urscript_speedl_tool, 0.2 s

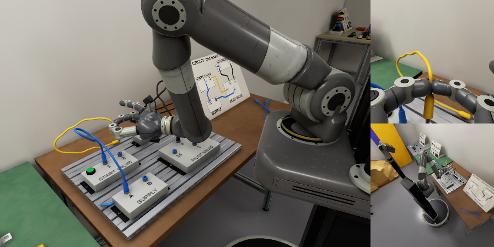R -242 405 710, -97 7 22, 22 0 98, 0, tips 0 -13 159, 30 94 176, 0 8 161, -30 94 177. Base. Camera 590, 0 50 87, 100 1 0

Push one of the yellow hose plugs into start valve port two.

speedl(in_tool([-0.085, -0.012, 0.059, 0.00, 0.00, 0.00]), a=5)
rq_move(255)
set_thumb([0.000, 0.000, 0.000])
set_index([0.000, 0.000, 0.000])
set_middle([0.000, 0.000, 0.000])
set_ring([0.000, 0.000, 0.000])
set_base([0.000, 0.000, 0.00])
